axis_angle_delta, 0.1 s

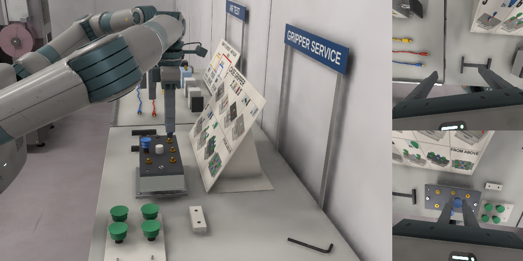R 553 1 185, 0 0 -100, 8 -100 0, 28. L 467 401 162, -1 0 -100, 30 -95 0, 127. Base. Camera 571 -1010 584, 5 92 -38, 100 -5 1

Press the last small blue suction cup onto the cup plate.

right position: 0.8 2.0 -2.7; rotation: 0.73 -0.62 0.26 0.7; gripper: 0.0
left position: 0.0 0.0 0.0
base: 0.0 0.0 0.0
